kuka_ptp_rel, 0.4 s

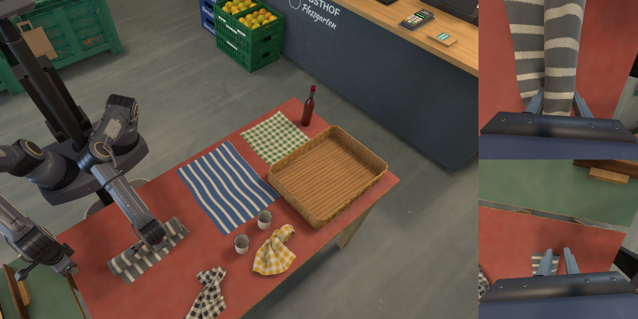R joints 3 33 6 90 -27 61 91, 508 -236 171, 0 0 -100, -97 -25 0, 22. L joints -39 85 -60 58 -135 -85 86, 525 36 38, -36 1 -93, -93 1 36, 51. Torso joints 535. Base. Camera 1118 1 1216, -47 36 -80, 62 78 -1

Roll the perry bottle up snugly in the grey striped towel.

R: PTP_REL {A1 0.00, A2 -0.05, A3 0.00, A4 0.06, A5 0.00, A6 -0.02, A7 0.01}
L: PTP_REL {A1 10.23, A2 5.75, A3 2.07, A4 -19.78, A5 -0.98, A6 -16.93, A7 6.15}
L: GRIP(41.0)
